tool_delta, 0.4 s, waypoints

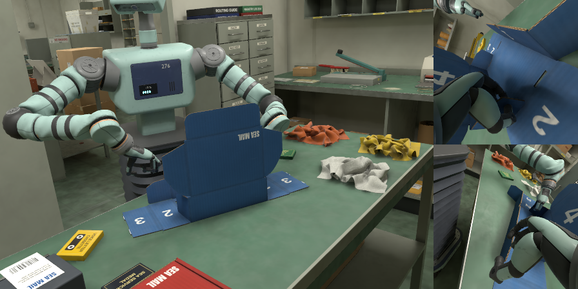R -248 422 1012, -12 98 19, 97 7 25, 25, tips 13 13 90, 13 65 91, 5 37 63. L 84 483 1019, 12 96 -24, 91 -1 42, 0, tips 13 -27 90, 17 -39 89, 5 -40 54. Base. Camera 510, -2 32 95, 100 7 0

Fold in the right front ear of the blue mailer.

R488502532500500500501t500499500i500500500m500500500 L504499513501501500500t505479488i503514490m500501501 B500500500
